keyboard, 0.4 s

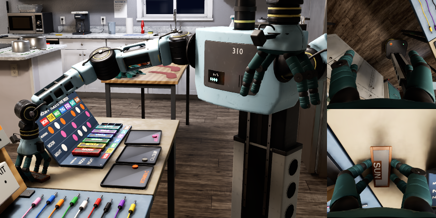R -440 555 1211, 0 100 1, 47 -1 88, 36, tips 19 -26 130, 19 26 130, -19 26 130, -19 -26 130. L 222 172 738, 0 100 0, -67 0 74, 112, tips 19 66 131, 19 -66 131, -19 -66 131, -19 66 131. Base. Camera 572, 0 26 96, 100 1 0

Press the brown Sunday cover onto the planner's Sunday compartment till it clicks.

R> r4 x14
